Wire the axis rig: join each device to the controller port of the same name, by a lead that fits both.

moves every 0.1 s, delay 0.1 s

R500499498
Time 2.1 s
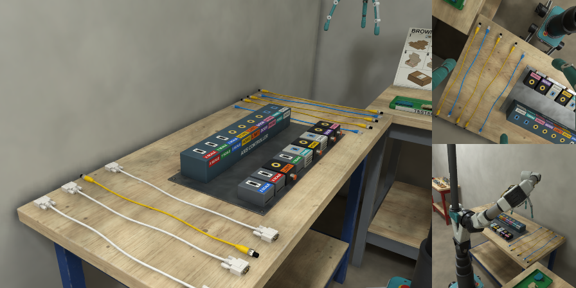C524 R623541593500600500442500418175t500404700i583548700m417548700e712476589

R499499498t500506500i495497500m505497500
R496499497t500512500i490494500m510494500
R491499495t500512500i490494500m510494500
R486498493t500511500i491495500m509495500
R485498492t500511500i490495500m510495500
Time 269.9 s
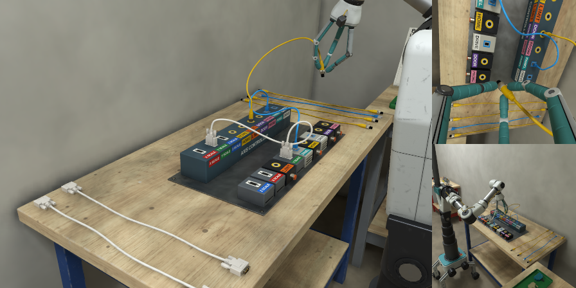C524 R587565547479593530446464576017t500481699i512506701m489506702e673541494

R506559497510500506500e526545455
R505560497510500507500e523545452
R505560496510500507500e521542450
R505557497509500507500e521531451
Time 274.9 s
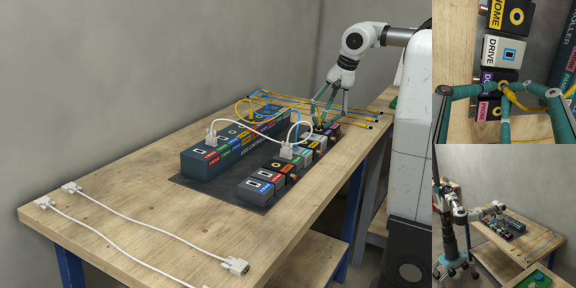C524 R590609548482596519445474579019t500481699i512508702m489509702e681538487

R496499504481500487500
R497500502486500490500
R499502500491500493500
R500502499
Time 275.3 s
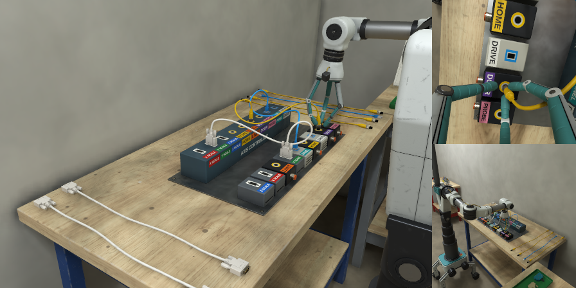C524 R589609548495600501443496582019t500481699i512507702m489509702e669532499

hold
hold
hold
Rt500502501i503501498m496500498
Rt500496500i508505497m489503497
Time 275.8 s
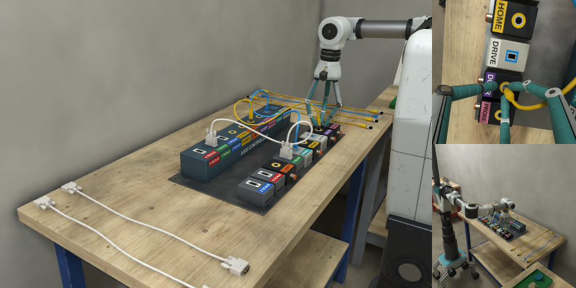C524 R589610548497600499443499582019t500481699i512507701m489509702e667530501

Rt500496500i509505497m488504497
Ri507504499m493503500
Rm500501501
Ri499500501
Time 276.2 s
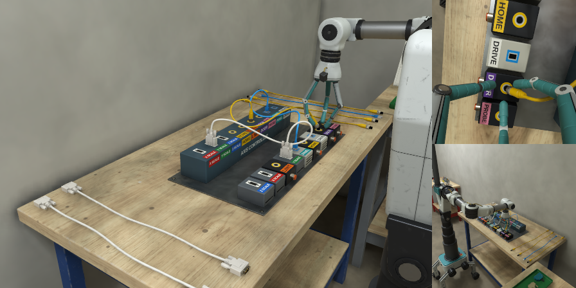C524 R590610548497600498443500582036t500478699i522512698m478512699e667530501

Ri498499501
hold
hold
hold
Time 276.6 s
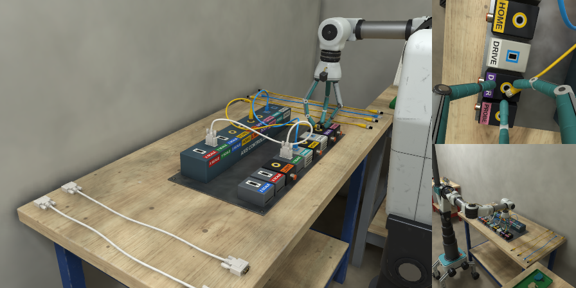C524 R590610548497600498443500582034t500478699i521512699m480512700e667530501

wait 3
R500496499
R499492499
R499487500501500499500
R498484500501500498500
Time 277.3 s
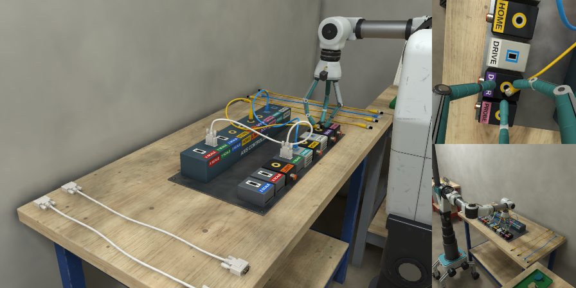C524 R590609548497600499443500582033t500478699i520512699m480512700e667530501

R498484500502500498500
R498486500501500498500
R499490499
hold
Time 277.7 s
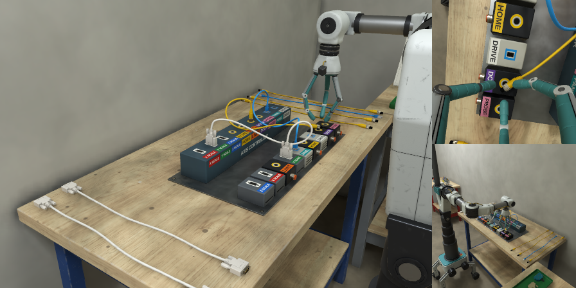C524 R589605549499600500443500582033t500478699i520512699m480512700e666529501

hold
hold
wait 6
R500494498500506500500t500504500i496498500m504498500
R500488498500513500500t500509497i489493496m512493496
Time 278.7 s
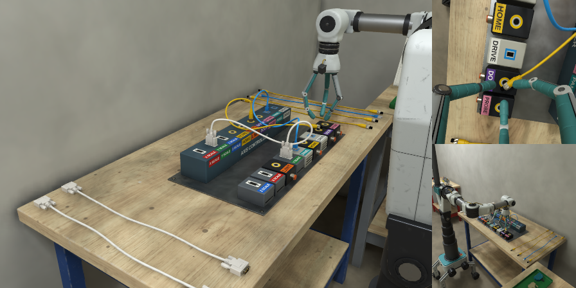C524 R589604549500600500443500582033t500478699i520512699m480512700e665529502

R499479498500524500500t500501500i499499500m501499500
R498474497500535500500t500504500i495497499m505497499
R497476497500543500500t500513496i484491494m515491494
R496481497500548500500t500499501i502501501m498501501
